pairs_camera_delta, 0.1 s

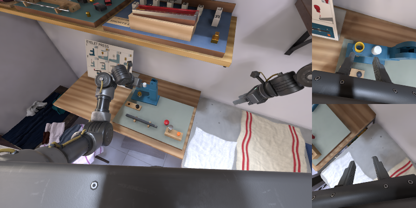R 442 -22 664, -23 26 94, 78 -52 34, 44. L -120 -126 790, 21 5 98, 93 30 -21, 46. Base. Head 2 57. Camera 1600, 0 -54 -84

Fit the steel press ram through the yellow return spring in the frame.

R: position x=+0 y=+0 z=+0 | L: position x=+23 y=+52 z=+1 rotation rx=+2.0 ry=+5.8 rz=+4.9 | base forward=+0 left=+0 turn_left=+0.0 | head pan=+0.1 tilt=-0.1
